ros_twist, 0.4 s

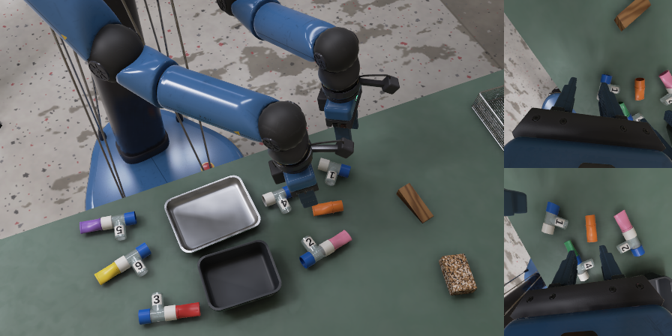R 605 114 78, 10 25 -96, 93 -36 1, 43. L 543 262 80, 20 16 -97, 64 -77 0, 42. Camera 961 -237 935, -45 29 -85, 53 85 1

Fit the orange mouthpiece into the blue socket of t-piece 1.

right_twist: {linear: {x: 0.045, y: 0.047, z: -0.050}, angular: {x: 0.07, y: -0.02, z: -0.17}}
right_gripper: {position: 0.043}
left_twist: {linear: {x: 0.002, y: 0.001, z: 0.000}, angular: {x: 0.01, y: 0.00, z: -0.02}}
left_gripper: {position: 0.042}
